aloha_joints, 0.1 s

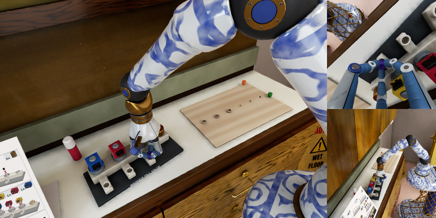R joints -20 34 -13 100 10 47 5, 527 86 60, 0 0 -100, 100 -5 0, 12, tips 0 -14 146, 13 7 147, -12 7 146. Torso joints 586. Base. Camera 198 358 562, 53 -58 -62, -78 -61 -9
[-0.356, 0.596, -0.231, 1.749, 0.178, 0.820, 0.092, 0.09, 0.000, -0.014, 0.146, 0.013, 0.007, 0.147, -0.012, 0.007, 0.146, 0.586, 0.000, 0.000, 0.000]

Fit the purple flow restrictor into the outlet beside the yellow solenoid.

[-0.355, 0.603, -0.228, 1.753, 0.181, 0.805, 0.090, 0.00, 0.001, -0.004, 0.141, -0.001, -0.002, 0.138, 0.001, 0.002, 0.140, 0.586, 0.000, 0.000, 0.000]
